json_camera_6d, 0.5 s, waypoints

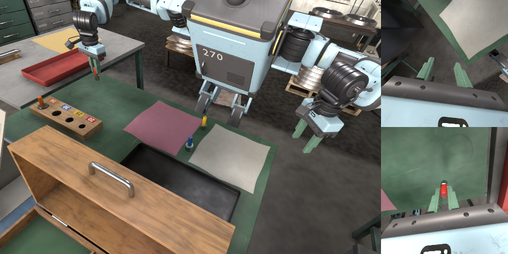R -426 -258 980, -10 73 68, -87 -40 30, 15. L 334 44 650, -12 73 68, -17 -68 71, 50. Base. Camera 634, 11 -73 -68
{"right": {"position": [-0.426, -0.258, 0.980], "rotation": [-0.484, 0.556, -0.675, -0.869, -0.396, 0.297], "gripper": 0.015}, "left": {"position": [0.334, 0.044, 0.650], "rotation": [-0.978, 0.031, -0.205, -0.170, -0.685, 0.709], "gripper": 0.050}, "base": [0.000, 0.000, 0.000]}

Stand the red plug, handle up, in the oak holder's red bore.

{"right": {"position": [-0.408, -0.145, 0.835], "rotation": [-0.476, 0.560, -0.678, -0.874, -0.387, 0.294], "gripper": 0.001}, "left": {"position": [0.334, 0.044, 0.650], "rotation": [-0.978, 0.031, -0.204, -0.170, -0.685, 0.708], "gripper": 0.050}, "base": [0.000, 0.000, 0.000]}
